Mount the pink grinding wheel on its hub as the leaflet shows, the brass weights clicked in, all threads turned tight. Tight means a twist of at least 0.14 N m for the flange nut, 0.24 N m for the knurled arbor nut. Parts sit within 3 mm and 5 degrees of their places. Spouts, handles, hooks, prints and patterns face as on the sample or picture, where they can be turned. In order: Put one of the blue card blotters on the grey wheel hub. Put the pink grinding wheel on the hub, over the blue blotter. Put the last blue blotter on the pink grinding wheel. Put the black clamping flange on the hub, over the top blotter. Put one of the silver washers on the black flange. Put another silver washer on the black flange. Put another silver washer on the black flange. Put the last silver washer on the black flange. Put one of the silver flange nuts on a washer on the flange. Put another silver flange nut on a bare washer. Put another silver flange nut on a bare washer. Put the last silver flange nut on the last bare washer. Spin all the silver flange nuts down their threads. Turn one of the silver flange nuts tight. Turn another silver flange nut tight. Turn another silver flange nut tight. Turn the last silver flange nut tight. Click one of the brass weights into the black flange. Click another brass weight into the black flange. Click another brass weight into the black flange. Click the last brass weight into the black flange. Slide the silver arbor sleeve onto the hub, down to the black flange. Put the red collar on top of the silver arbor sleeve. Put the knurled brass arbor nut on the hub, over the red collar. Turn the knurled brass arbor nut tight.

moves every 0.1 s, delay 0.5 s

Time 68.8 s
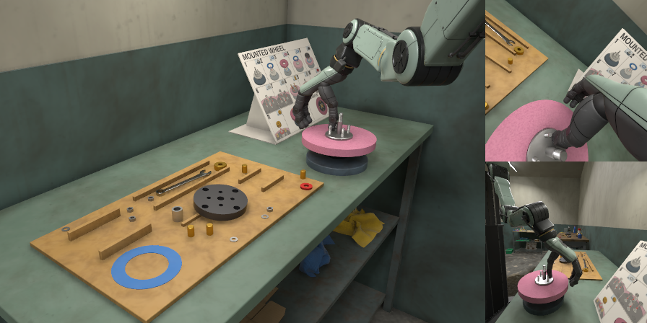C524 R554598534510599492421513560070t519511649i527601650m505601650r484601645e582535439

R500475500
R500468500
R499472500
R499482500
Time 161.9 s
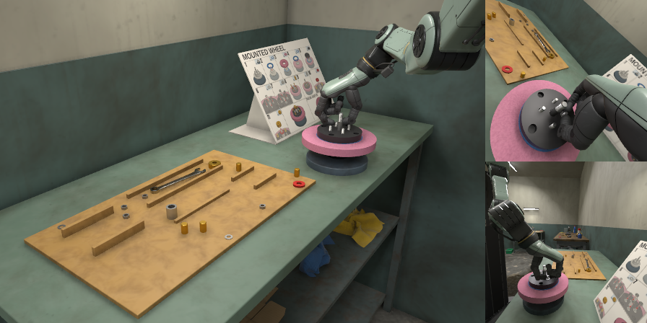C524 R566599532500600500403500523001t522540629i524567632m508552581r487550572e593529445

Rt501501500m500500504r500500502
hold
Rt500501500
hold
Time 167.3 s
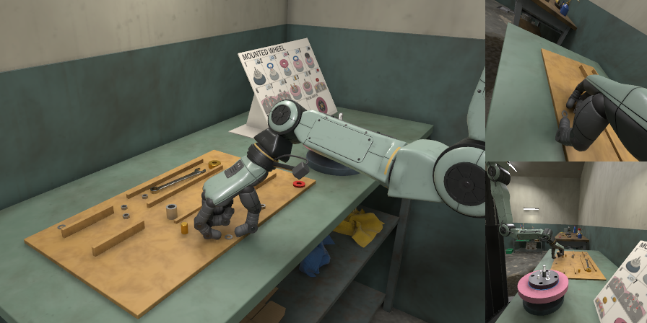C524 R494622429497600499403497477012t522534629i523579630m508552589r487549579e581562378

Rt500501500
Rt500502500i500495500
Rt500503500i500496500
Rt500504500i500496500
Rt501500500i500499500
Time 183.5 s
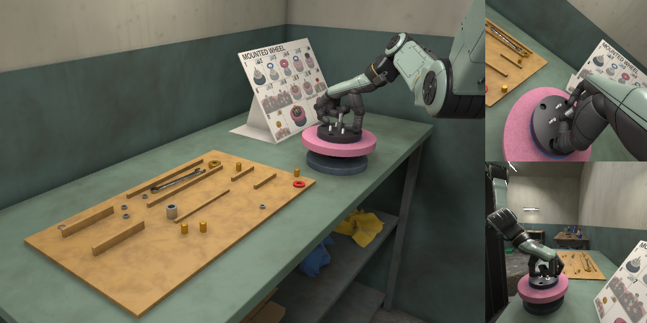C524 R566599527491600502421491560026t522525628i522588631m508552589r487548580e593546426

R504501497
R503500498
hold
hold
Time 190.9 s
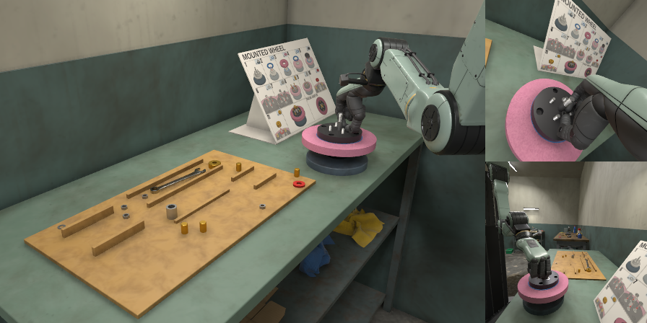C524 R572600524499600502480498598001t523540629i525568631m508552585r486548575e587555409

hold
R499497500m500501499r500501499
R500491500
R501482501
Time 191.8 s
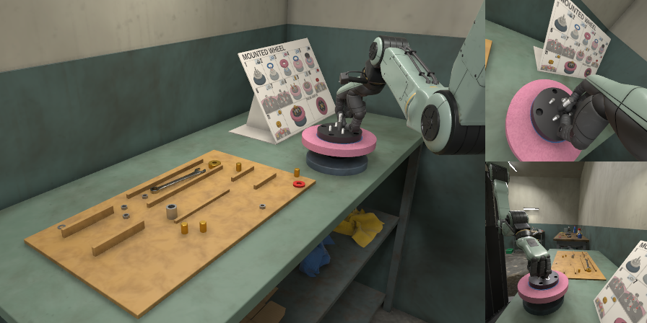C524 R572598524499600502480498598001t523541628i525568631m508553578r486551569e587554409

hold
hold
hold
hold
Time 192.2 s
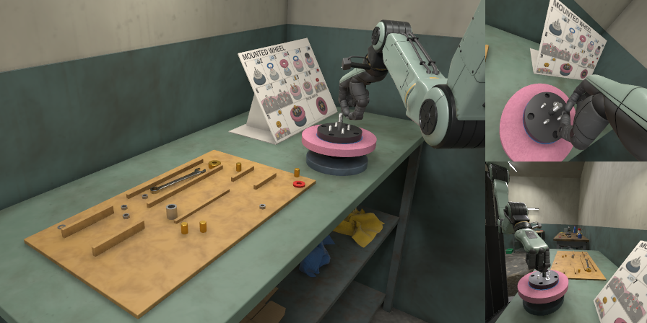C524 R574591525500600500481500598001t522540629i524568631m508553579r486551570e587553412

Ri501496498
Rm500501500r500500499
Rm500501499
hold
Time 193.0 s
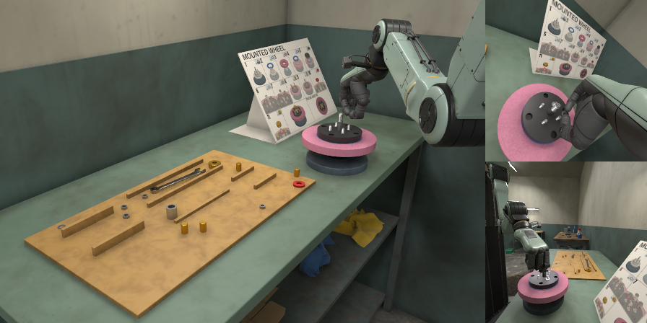C524 R575591525500600500481500598001t522540629i525568631m508553580r486551571e587553413

R501511501
R500509500
R500507500
R500507500
R500507500
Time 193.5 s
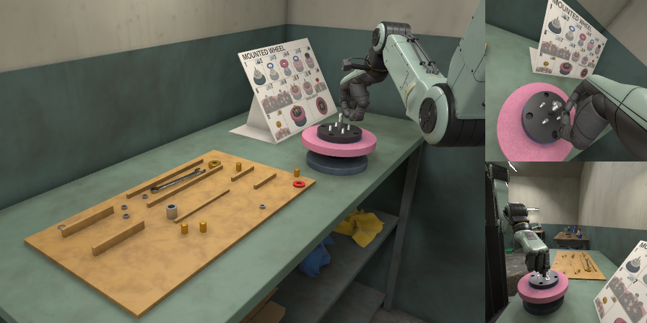C524 R575592526500600500481500598001t522540629i525568631m508553579r486551570e587553413

R500505500
hold
hold
hold
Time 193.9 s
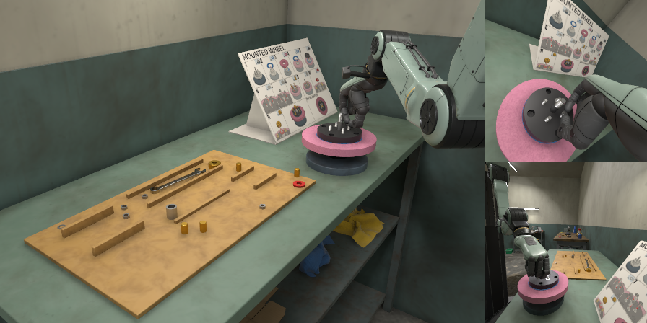C524 R575597526500600500482500598001t522540629i525568631m508553578r486551570e587553412

Rt500502499i500498499
Rt500500499i500499500
Rt500499500i500501500
hold
Rt500498500i500502500
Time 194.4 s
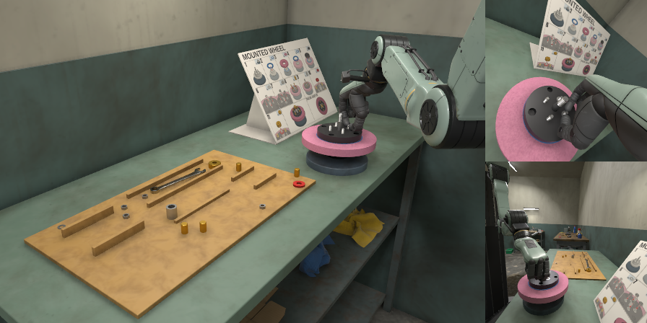C524 R575599526500600500482500598001t522540629i525568631m508553578r486551570e587553412

Rt500496500i499506500m500499505r500499504
Rt500495500i499508500m500500507r500499506
Rt500497500m500500507r500499507
Rm500500506r500499506
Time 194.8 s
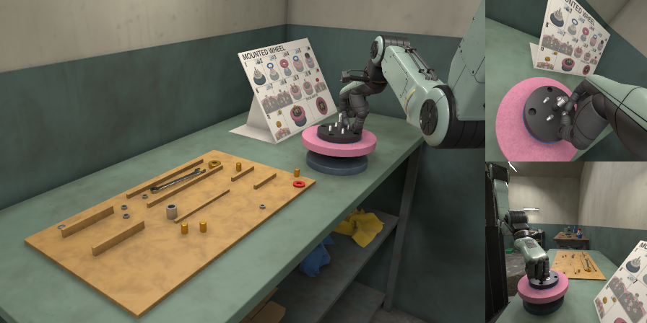C524 R575599526500600500482500598001t522540629i525568631m508553578r486551570e587553412

Rm500499505r500499504
hold
Rr500500501
hold
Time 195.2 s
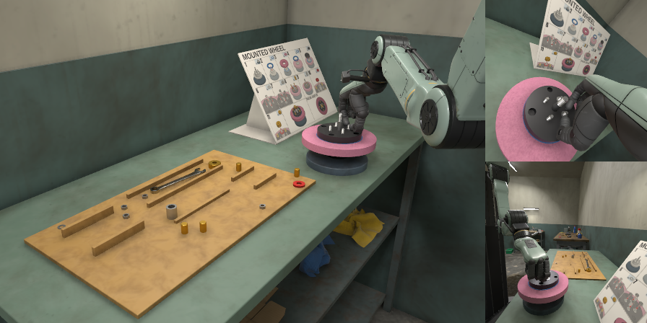C524 R575599526500600500482500598009t522536629i524575631m508553584r486550574e587553412

hold
R499493499t500498500i499502500
R497485499500499500500
R490474495500497500500
R482466491500494500500
R470469484500490500500
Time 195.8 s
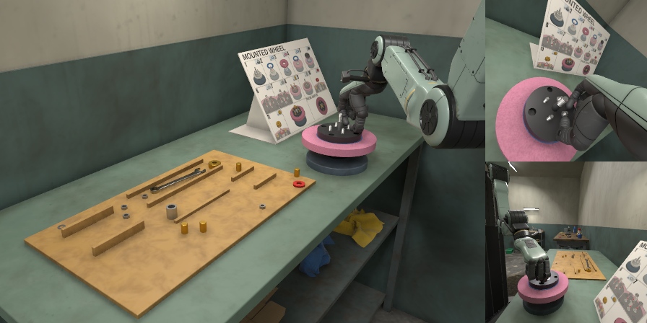C524 R575599526500600500482500598010t522535629i524577631m508552589r486549579e587553412

R460476479499488500500
R453484476499486500500
R451490476500485501500
R451494475500484501500
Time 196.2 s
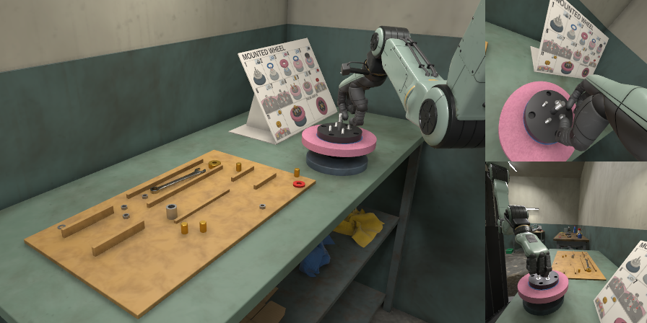C524 R574595525500600500481500598012t522534629i523579631m508552589r486549579e587553412

R451495475499484501500
R451494475499485500500
R451494475500485500500
R451494475500485501500
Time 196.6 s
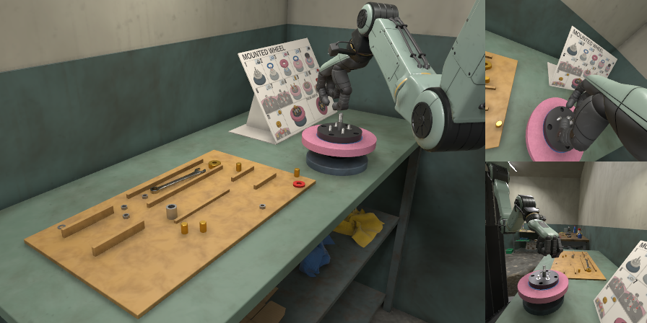C524 R557581516500600501463500593013t522533629i523579631m508552589r486549579e583554410

R452495475499485501500
R451494475499484501500
R451494475500484501500
R452494475500485501500
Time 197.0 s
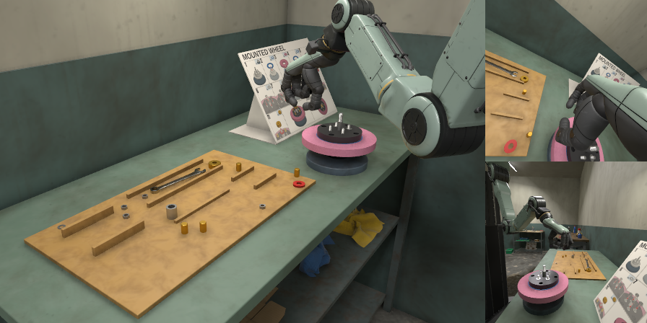C524 R538579507500600501445500584013t522533629i523579631m508552589r486549579e578555407

R452494475499485501500
R451494476499485501500
R451494476500485501500
R452494476500485501500
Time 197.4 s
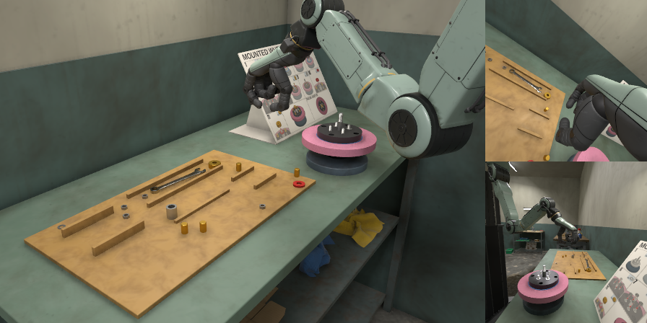C524 R513576494500600501425500566013t522533629i523579631m508552589r486549579e572554406

R452494475500485501500
R451493475500485501500
R451493475500485501500
R452494476500485501500
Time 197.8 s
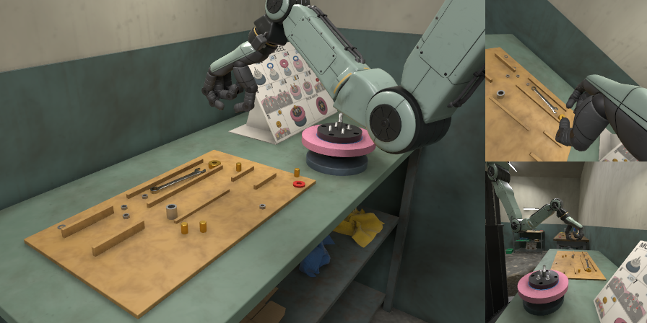C524 R491573483499600500412499547013t522533629i523579631m508552589r486549579e564552408

R452494476500485501500
R452494476499485501500
R452493476499485501500
R452493475500485501500
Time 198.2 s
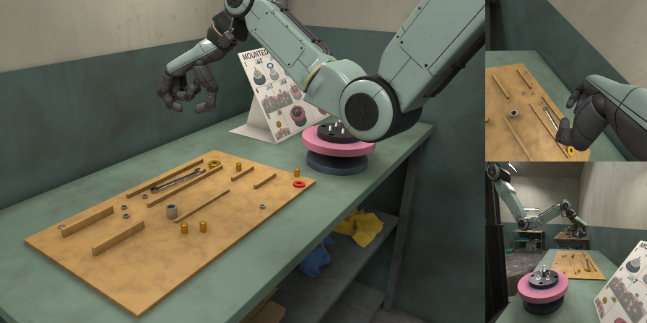C524 R470571472499600501403499525013t522533629i523579631m508552589r486549579e553547410

R452494476500486501500
R453494477500486501500
R456494478500486501500
R462494481500488502500
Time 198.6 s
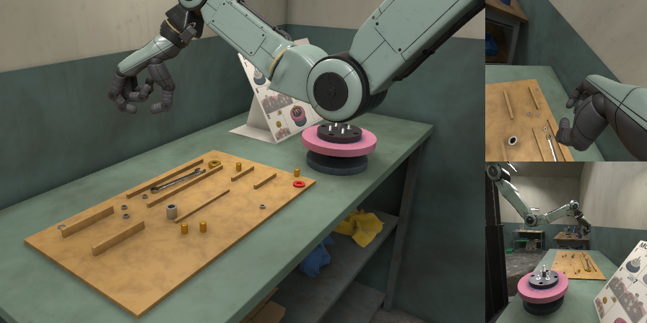C524 R448568461499600500400499501013t522533629i523579631m508552589r486549579e540539412

R469495485500491502500
R473496487500492501500
R479497490500494501500
R485498493500496501500
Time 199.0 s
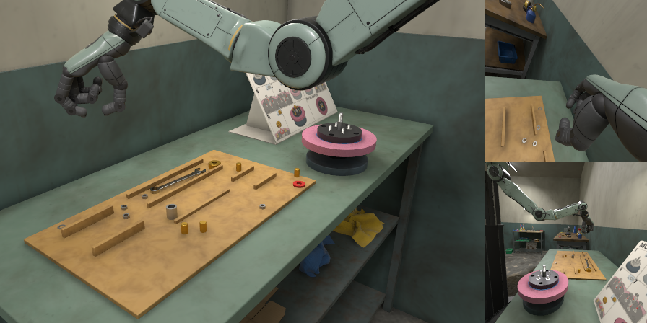C524 R427565450499600499402499479013t522533629i523579631m508552589r486549579e525526414

R492499497500497501500
hold
hold
hold
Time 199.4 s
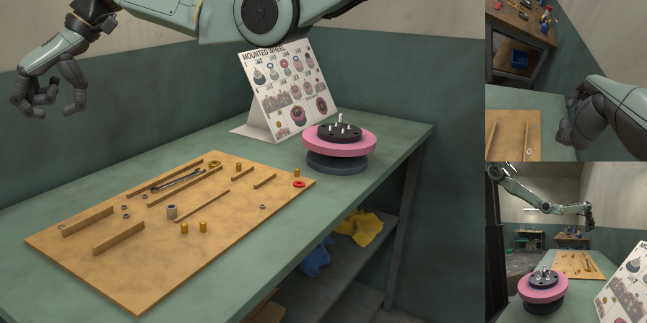C524 R411563442499600499407498463013t522533629i523579631m508552589r486549579e512511415

R500500500
hold
R500501500
R500504500e500505500
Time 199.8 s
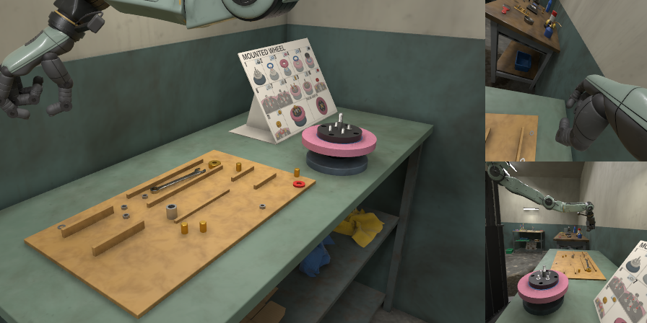C524 R407563440498600499409498458013t522533629i523579631m508552589r486549579e508504415

R501509500e500511500
R500514500e500516500
R500518501e500519500
R500523500e500521500
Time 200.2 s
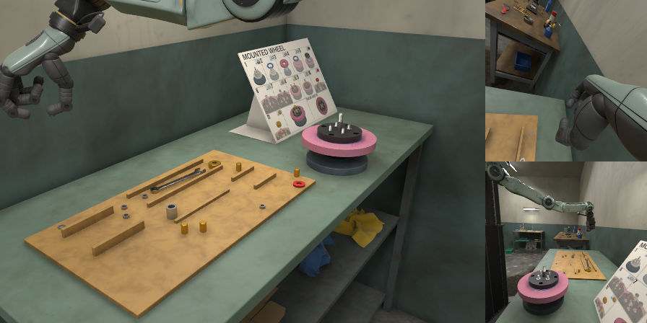C524 R407563440498600499409497459013t522533629i523579631m508552589r486549579e509504415

R500526500e500520500
R500524500e500520500
R500521500e500520500
R500519500e500520500
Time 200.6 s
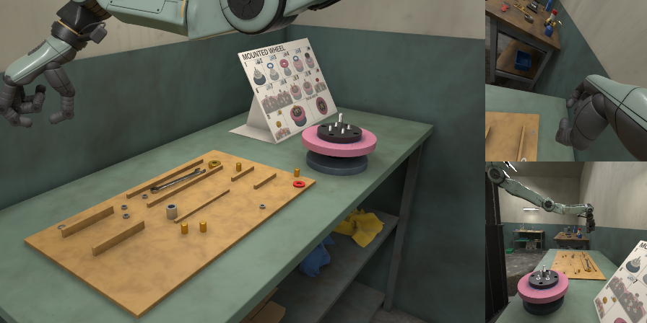C524 R407568440498600499409497459013t522533629i523579631m508552589r486549579e509509415

R500519500e500520500
R500520500e500520500
R500519500e500520500
R500519500e500521500
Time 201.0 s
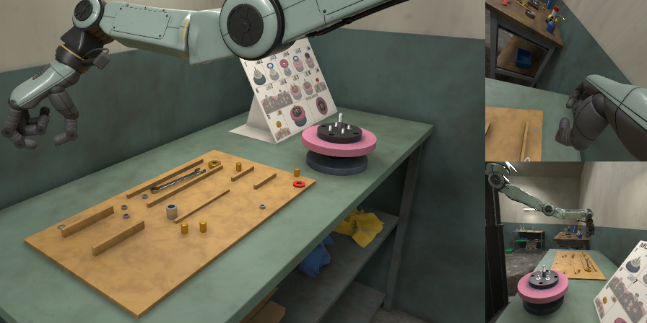C524 R407578440498600499409497458013t522533629i523579631m508552589r486549579e509518415

R500521500e500522500
R500523500e500522500
R500522500e500522500
R500521500e500522500
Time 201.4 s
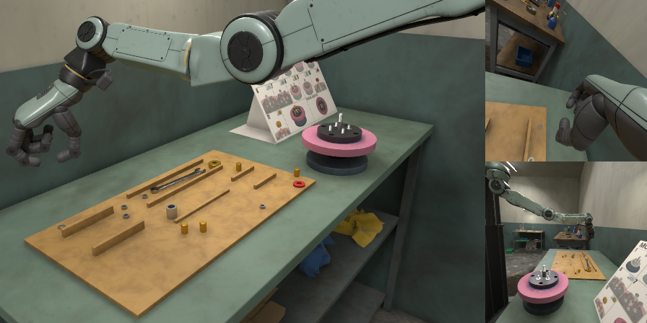C524 R407588440498600499409497459013t522533629i523579631m508552589r486549579e509527415

R501521500e500522500
R501520500e500521500
R500520500e500520500
R500520500e500520500
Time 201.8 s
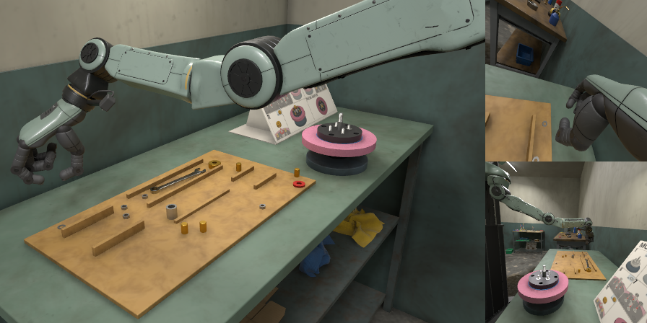C524 R407598440498600499409497459013t522533629i523579631m508552589r486549579e509536415

R500519500e500520500
R500517500e500520500
R500514500e500520500
R500508500e500514500
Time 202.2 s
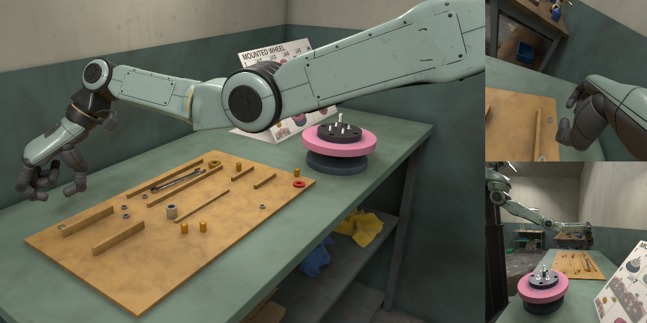C524 R407606440498600499409497459013t522533629i523579631m508552589r486549579e509546415

R500503500
hold
hold
hold
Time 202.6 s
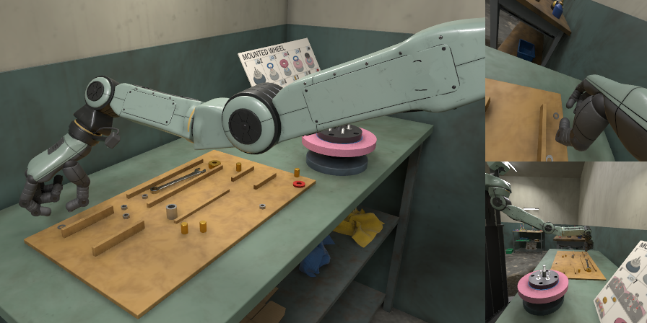C524 R407615440498600499409497459013t522533629i523579631m508552589r486549579e509555415

hold
hold
hold
hold
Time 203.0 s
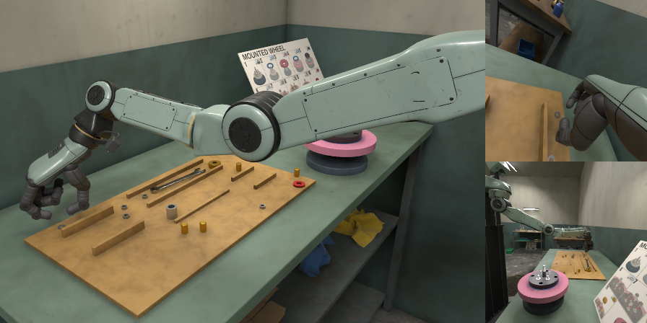C524 R407616440498600499409497459013t522533629i523579631m508552589r486549579e509558415

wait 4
R501503499
R501506497
R501510496
R501512496
R501510497
R501506499
R501503500
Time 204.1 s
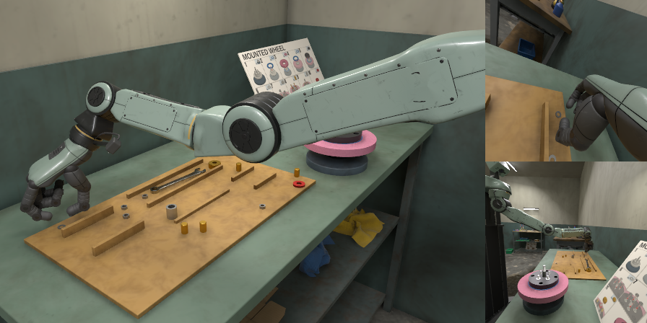C524 R407617440498600499409497459013t522533629i523579631m508552589r486549579e509559415

hold
hold
Rt500504500i500496500
Rt501505500i501495500
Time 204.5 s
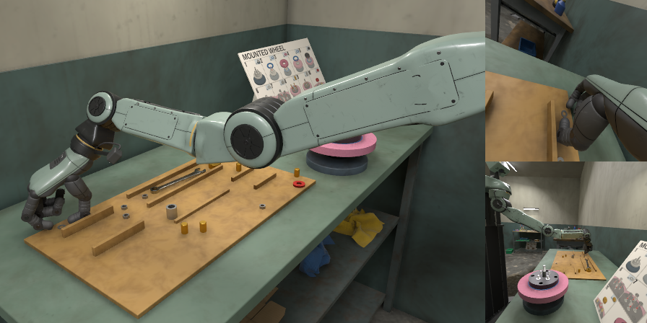C524 R408622438498600499409497459013t522533629i523579631m508552589r486549579e509561414

Ri501495500
Rt500502500i500495500
Rt500501500i500495500
Rt500501500i501495500
Rt500502500i501495500
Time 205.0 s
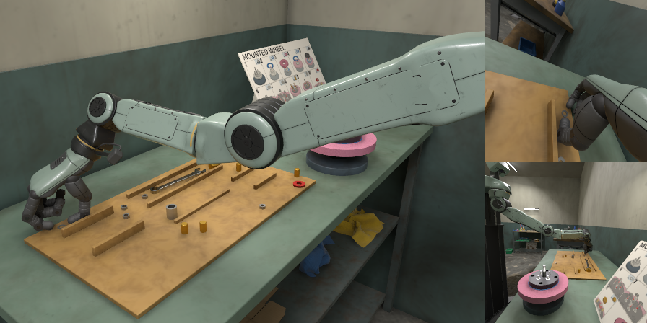C524 R408622438497600499409497459010t522535629i523577631m508552589r486549579e509561414

Rt500503500i501495500
Rt500504500i500495500
Rt500500499i500499500
Rt500502498i500498498m500500498r500500498
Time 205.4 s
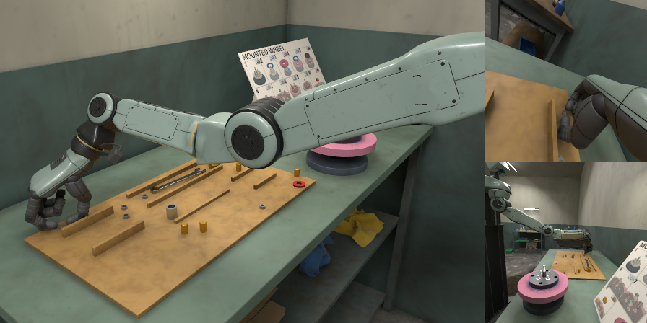C524 R408622438498600499409497459004t522538629i524571630m508552589r486549579e510561414

R500502500t500503498m500500496r500500496
Rt500505499i500496499
Rm500500496r500500497
Rm500500496r500500497
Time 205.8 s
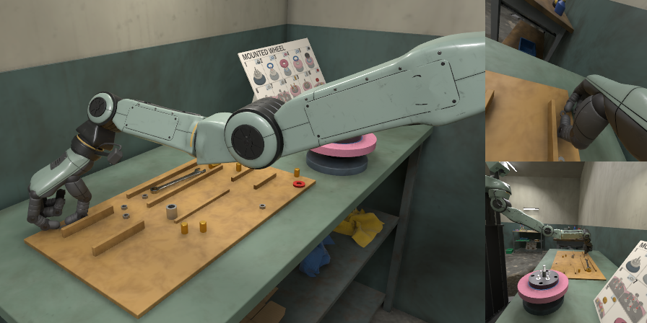C524 R408622438498600499409497459001t522540629i525567631m508552589r486549579e509561414

Rm500500496r500500497
Rm500500496r500501497
Rm500500496r500501497
hold
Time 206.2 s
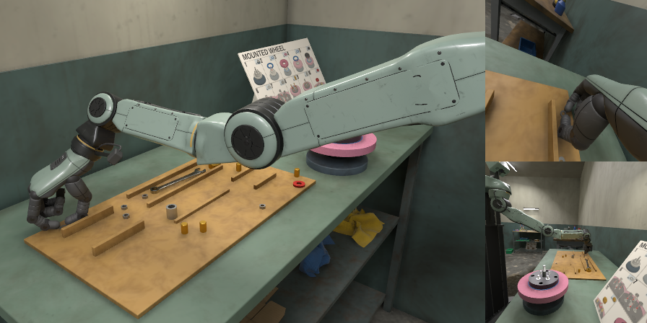C524 R408622438498600499409497459001t522540629i525567630m508552586r486549576e509561414

Rm500501498r500501498
hold
R500500500t500502499i500498499
R500497500t499500500i500499500m500499501r500499501
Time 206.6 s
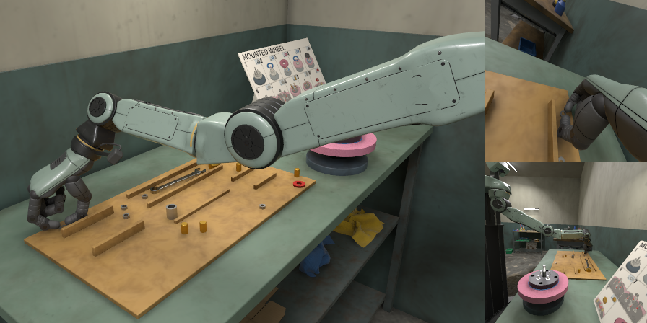C524 R408622438498600499409497459001t522540629i525567631m508552581r486549572e509561414

R500493500t500499500i500501500
R500491500
R500493500t501498500i500502500
Rt500496500i499507500m500500505r500499504
Rt500493500i499510499m500500507r500499506
